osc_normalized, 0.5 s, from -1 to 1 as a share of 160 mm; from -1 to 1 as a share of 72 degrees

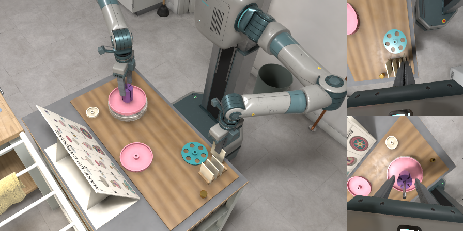R 627 27 142, 0 0 -100, -79 -61 0, 70. L 502 495 122, 1 0 -100, -100 -1 -1, 3. Base. Camera 1101 864 1175, -42 -45 -79, -78 62 6

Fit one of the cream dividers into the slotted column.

[0.095, -0.452, 0.077, 0.000, 0.000, -0.052, -0.10, 0.134, -0.693, 0.169, 0.006, 0.000, 0.015, 0.99, 0.000, 0.000, 0.000]
